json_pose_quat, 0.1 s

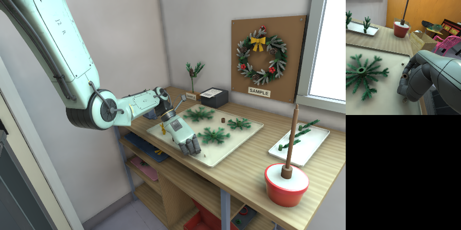R 469 90 6, 30 -6 -95, -20 -98 0, 3, tips 22 39 128, 24 71 131, 8 53 85, -13 49 75. Camera 73 -480 521, 44 78 -44, 84 -54 -12
{"arm": {"position": [0.469, 0.090, 0.006], "rotation": [0.014, 0.983, -0.099, 0.153], "gripper": 0.003, "thumb": [0.022, 0.039, 0.128], "index": [0.024, 0.071, 0.131], "middle": [0.008, 0.053, 0.085], "ring": [-0.013, 0.049, 0.075]}}

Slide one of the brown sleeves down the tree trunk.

{"arm": {"position": [0.470, 0.091, 0.019], "gripper": 0.000, "thumb": [0.023, 0.044, 0.126], "index": [0.025, 0.064, 0.128], "middle": [0.008, 0.053, 0.081], "ring": [-0.013, 0.049, 0.073]}}
